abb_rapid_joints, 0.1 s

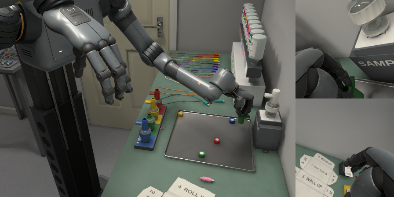R joints 60 98 -34 132 85 -77 56, 516 -253 506, 0 0 -100, 100 0 0, 96, tips 17 -13 122, 29 106 123, 6 107 125, -18 107 121. L joints 19 25 -18 74 -12 -80 86, 604 403 81, 3 7 -100, -40 -91 -8, 10, tips 17 -35 123, 25 -60 124, 6 -61 125, -13 -41 59. Torso joints 830. Base. Camera 851 -529 729, -53 66 -53, 79 61 -4
T_ROB_R: MoveAbsJ [59.6,97.8,-33.8,131.8,85.0,-77.1,55.8], vmax, fine, tool0;
T_ROB_R: g_MoveTo 96.0;
T_ROB_R: Set_thumb [16.8,-12.7,121.9];
T_ROB_R: Set_index [29.1,105.9,123.5];
T_ROB_R: Set_middle [5.6,107.0,124.6];
T_ROB_R: Set_ring [-18.0,106.8,121.1];
T_ROB_L: MoveAbsJ [18.6,24.7,-18.4,73.9,-12.3,-80.4,86.1], vmax, fine, tool0;
T_ROB_L: g_MoveTo 9.6;
T_ROB_L: Set_thumb [16.8,-34.6,123.1];
T_ROB_L: Set_index [24.7,-60.5,124.1];
T_ROB_L: Set_middle [5.6,-60.8,125.5];
T_ROB_L: Set_ring [-13.3,-40.7,58.8];
Set_torso [830.2];
Set_base [0.0,0.0,0.0];

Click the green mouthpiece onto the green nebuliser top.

T_ROB_R: MoveAbsJ [59.7,97.6,-33.8,131.7,84.9,-77.2,55.8], vmax, fine, tool0;
T_ROB_L: MoveAbsJ [8.9,30.6,-20.0,89.7,-7.4,-73.9,73.7], vmax, fine, tool0;
T_ROB_L: g_MoveTo 0.0;
T_ROB_L: Set_thumb [21.6,-63.6,110.1];
T_ROB_L: Set_index [23.7,-45.5,118.6];
T_ROB_L: Set_middle [5.6,-43.6,116.8];
T_ROB_L: Set_ring [-13.3,-41.2,57.5];
Set_base [0.0,0.1,0.0];
